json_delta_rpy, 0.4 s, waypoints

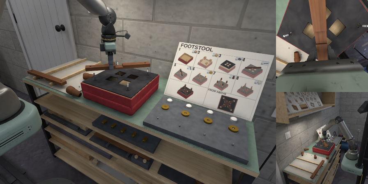R 500 -130 168, 0 0 -100, -73 -69 0, 35. Base. Camera -92 -617 457, 76 42 -51, 49 -87 2

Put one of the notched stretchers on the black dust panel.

{"arm": {"position": {"x": 1.3, "y": -18.9, "z": 2.4}, "rotation": {"roll": 0.1, "pitch": 0.0, "yaw": 1.4}, "grip": 0.23}}
